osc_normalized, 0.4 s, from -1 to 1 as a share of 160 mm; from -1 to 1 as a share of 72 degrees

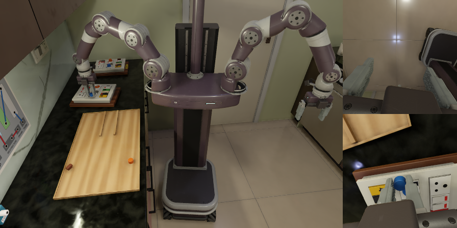R -61 -608 92, 0 1 -100, 5 -100 -1, 22. L 179 525 138, 0 0 -100, 0 -100 0, 94. Base. Camera 1007 -50 770, -79 -6 -61, -6 100 -2

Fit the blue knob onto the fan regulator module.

[-0.225, -0.087, -0.017, 0.000, 0.000, 0.000, 1.00, -0.003, -0.001, 0.001, 0.000, 0.000, 0.000, -1.00, 0.000, 0.000, 0.000]
